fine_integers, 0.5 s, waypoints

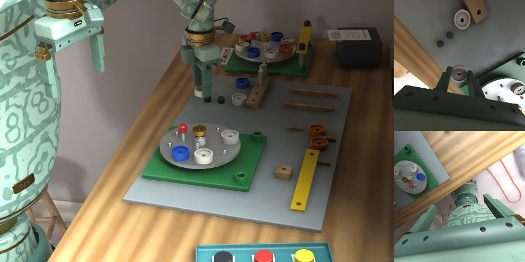R 348 12 294, 0 0 -100, 0 -100 0, 110. L 330 429 86, 0 0 -100, 87 -50 0, 36. Base. Camera 1135 -722 794, -50 70 -51, 82 57 -4
34847,1185,29433,31408,-2,-21,11000,33000,42863,8616,-27170,-15719,19,3566,0,0,0

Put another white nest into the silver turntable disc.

34865,1187,29443,31417,-6,-21,11000,37864,33505,9526,-27181,-15723,21,2582,-11,-7,0
